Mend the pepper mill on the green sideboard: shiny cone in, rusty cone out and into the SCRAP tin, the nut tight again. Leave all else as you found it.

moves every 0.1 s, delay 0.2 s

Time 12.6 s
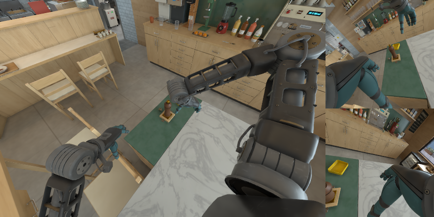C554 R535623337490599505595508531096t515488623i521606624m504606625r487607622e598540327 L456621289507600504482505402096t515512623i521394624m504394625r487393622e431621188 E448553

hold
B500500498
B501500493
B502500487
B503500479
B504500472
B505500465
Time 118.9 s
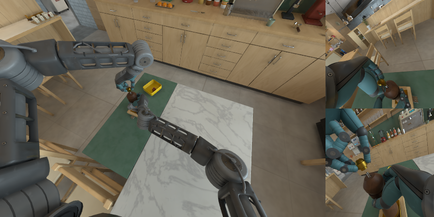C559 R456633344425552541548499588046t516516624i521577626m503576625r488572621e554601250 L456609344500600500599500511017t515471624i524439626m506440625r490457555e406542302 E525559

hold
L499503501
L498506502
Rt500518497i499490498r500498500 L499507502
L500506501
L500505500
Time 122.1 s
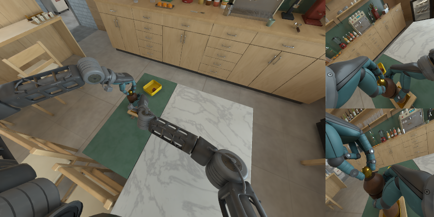C559 R456633344425552541548500588046t514516624i521577626m504576625r488572621e554602250 L457615344500600500427500432017t514471624i524440625m506439625r490457555e366564275 E525559

L500501499500544501500
L499502499500548501500
Rt501518497r500498500 L499502499500551501500t502483496
L499502498500554501500
L499502498500557501500
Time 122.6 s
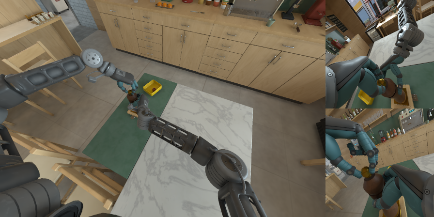C559 R456633344425552541548500588046t514516624i521577626m504576625r488572621e554602250 L457615344500600500400500503017t514471624i524440625m506439625r490457555e372562283 E525559

L499502499500558501500e543493532
L498502499500557501500
L498502499500557502500e543491524
L498502500500558502500
L498502500501558502500e535491515
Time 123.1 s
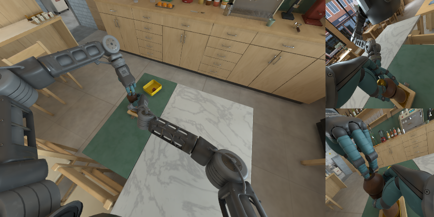C559 R456633344425552541548499588046t515516624i521577626m504576625r488572621e554602250 L457614344501600501441500580017t515472624i524440625m506439625r490457555e392558298 E525559

L498502500501557502500
L498502501501557502500e520491506
L499502501501543502500
L499502501501521502500
hold
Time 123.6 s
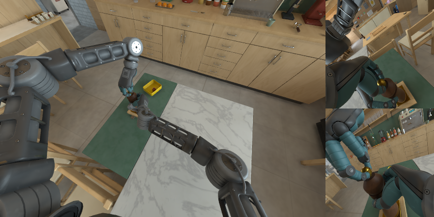C559 R456633344425552541548499588046t515516624i521577626m504576625r488572621e554601250 L456615344502600500547499588017t515472624i524440625m506439625r490457555e407554305 E525559

hold
L500500501t501487497i498507498m500505499e502496500
L501499501501498501500t500496499i499502499m500501499e503495500
L501499501501494501500t500501500i500499500m500499500
L500500501501487500500t500504500i500497500m500497500
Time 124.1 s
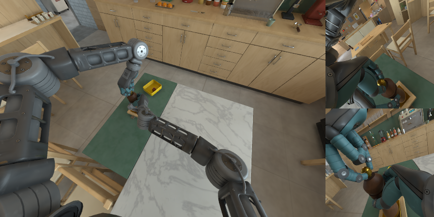C559 R456633344425552541548499588046t515516624i521577626m504576625r488572621e554601250 L456615344501600500563500578017t515472624i524440625m506439625r490457555e409553306 E525559

L500500500500470500500t500506500i500495500m500494500r500500501
L500500500500453500500t500508500i500490500m500490500r500502505e486505496
L500500501500444500500t500503500i499492500m500492500r500503506
L499499501500443499500i499496500m500496500r500502507e470503488
L499500500500443499500r500501506
